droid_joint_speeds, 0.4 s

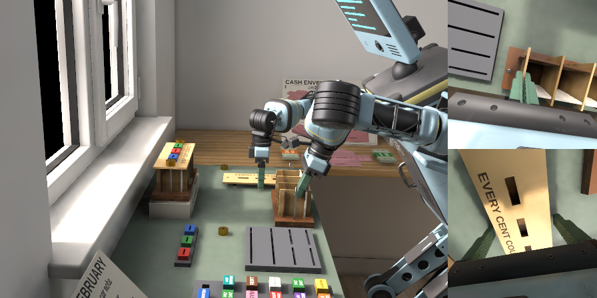R joints 101 46 -78 102 -104 90 -127, 517 -242 20, 0 0 -100, -1 100 0, 110. L joints 139 24 -113 132 -110 74 112, 417 80 94, 38 0 -92, 1 -100 0, 3. Torso joints 346. Base. Camera 572 1526 634, 4 -96 -28, -100 -5 2

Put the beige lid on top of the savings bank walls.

[0.00, 0.00, 0.00, 0.00, 0.00, 0.00, 0.00, 0.46, 0.00, 0.00, 0.00, 0.00, -0.02, 0.01, 0.01, 0.86, 0.000, 0.000, 0.000, 0.000]
